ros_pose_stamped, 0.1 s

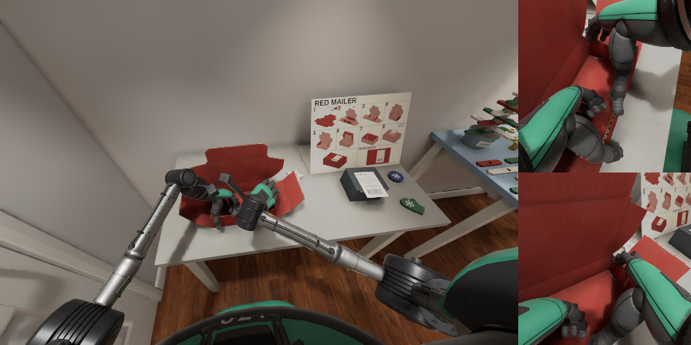R 455 -35 64, 35 31 -89, 65 -76 -1, 96, tips 15 -36 106, 21 130 107, 6 132 107, -13 130 105, -31 125 83. L 411 47 31, -45 -9 -89, -67 70 26, 67, tips 17 -4 124, 21 -86 126, 4 -86 125, -10 -82 120, -27 -85 109. Base. Head -8 46. Camera 95 -11 607, 66 -10 -75, -14 -99 1
right_pose: {position: {x: 0.4551, y: -0.0350, z: 0.0636}, orientation: {x: -0.911, y: -0.337, z: -0.223, w: 0.087}}
right_gripper: {position: 0.0960}
right_thumb: {thumb_x: 0.0153, thumb_y: -0.0362, thumb_z: 0.1064}
right_index: {index_x: 0.0207, index_y: 0.1296, index_z: 0.1070}
right_middle: {middle_x: 0.0060, middle_y: 0.1322, middle_z: 0.1073}
right_ring: {ring_x: -0.0130, ring_y: 0.1303, ring_z: 0.1046}
right_little: {little_x: -0.0307, little_y: 0.1252, little_z: 0.0832}
left_pose: {position: {x: 0.4108, y: 0.0466, z: 0.0310}, orientation: {x: 0.385, y: -0.892, z: -0.048, w: 0.230}}
left_gripper: {position: 0.0674}
left_thumb: {thumb_x: 0.0166, thumb_y: -0.0036, thumb_z: 0.1244}
left_index: {index_x: 0.0209, index_y: -0.0863, index_z: 0.1256}
left_middle: {middle_x: 0.0044, middle_y: -0.0857, middle_z: 0.1248}
left_ring: {ring_x: -0.0101, ring_y: -0.0821, ring_z: 0.1202}
left_little: {little_x: -0.0274, little_y: -0.0847, little_z: 0.1091}
base: {forward: 0.0000, left: 0.0000, turn_left: 0.000}
head: {pan: -0.140, tilt: 0.802}

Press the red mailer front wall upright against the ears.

right_pose: {position: {x: 0.4560, y: -0.0346, z: 0.0513}, orientation: {x: -0.913, y: -0.333, z: -0.218, w: 0.091}}
right_thumb: {thumb_x: 0.0152, thumb_y: -0.0363, thumb_z: 0.1063}
right_index: {index_x: 0.0206, index_y: 0.1301, index_z: 0.1061}
right_middle: {middle_x: -0.0001, middle_y: 0.1268, middle_z: 0.1112}
right_ring: {ring_x: -0.0128, ring_y: 0.1294, ring_z: 0.1052}
right_little: {little_x: -0.0298, little_y: 0.1253, little_z: 0.0830}
left_pose: {position: {x: 0.4076, y: 0.0503, z: 0.0198}, orientation: {x: 0.387, y: -0.887, z: -0.062, w: 0.245}}
left_gripper: {position: 0.0686}
left_thumb: {thumb_x: 0.0146, thumb_y: -0.0036, thumb_z: 0.1243}
left_index: {index_x: 0.0209, index_y: -0.0859, index_z: 0.1256}
left_middle: {middle_x: 0.0043, middle_y: -0.0877, middle_z: 0.1253}
left_ring: {ring_x: -0.0125, ring_y: -0.0823, ring_z: 0.1218}
left_little: {little_x: -0.0275, little_y: -0.0844, little_z: 0.1088}
base: {forward: -0.0002, left: 0.0001, turn_left: 0.000}
